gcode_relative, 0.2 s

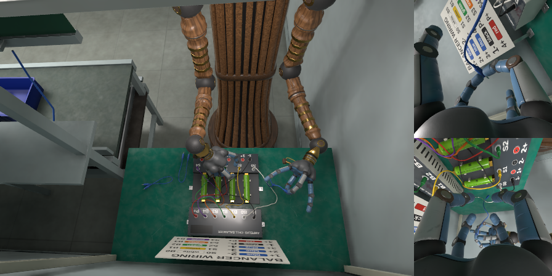R 579 -95 231, 12 48 -87, -53 77 35, 60, tips 0 -40 179, 40 0 179, 0 40 179, -40 0 179. L 702 178 255, 82 -56 -7, -19 -16 -97, 4, tips 0 13 161, 116 0 177, 0 -11 160, -116 0 177. Base. Camera 934 -63 1466, -39 -11 -92, -4 99 -10

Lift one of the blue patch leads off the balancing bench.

T2 G91 G1 X2.2 Y-0.4 Z12.3 A3.7 B-5.4 C-0.5 S0.0
